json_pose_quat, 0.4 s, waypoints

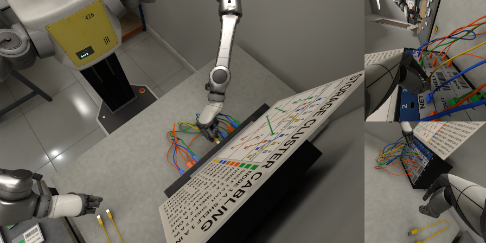R 621 -347 193, 13 21 -97, 66 71 25, 8, tips 16 34 134, 17 68 135, 7 47 80, -11 43 71. L 733 138 223, 67 -6 -74, 0 100 -8, 2, tips 16 -38 134, 17 -62 136, 7 -49 67, -12 -47 60. Base. Camera 829 -98 941, -29 24 -93, 65 76 -1
{"right": {"position": [0.621, -0.347, 0.193], "rotation": [0.022, 0.361, 0.924, 0.125], "gripper": 0.008, "thumb": [0.016, 0.034, 0.134], "index": [0.017, 0.068, 0.135], "middle": [0.007, 0.047, 0.080], "ring": [-0.011, 0.043, 0.071]}, "left": {"position": [0.733, 0.138, 0.223], "rotation": [0.361, -0.016, 0.932, -0.039], "gripper": 0.002, "thumb": [0.016, -0.038, 0.134], "index": [0.017, -0.062, 0.136], "middle": [0.007, -0.049, 0.067], "ring": [-0.012, -0.047, 0.060]}, "base": [0.000, 0.000, 0.000]}

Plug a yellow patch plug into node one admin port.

{"right": {"position": [0.620, -0.348, 0.193], "index": [0.017, 0.069, 0.136], "middle": [0.007, 0.048, 0.080], "ring": [-0.011, 0.044, 0.070]}, "left": {"position": [0.741, 0.137, 0.223], "rotation": [0.366, -0.018, 0.930, -0.043], "gripper": 0.000, "thumb": [0.021, -0.058, 0.127], "index": [0.021, -0.041, 0.127]}}
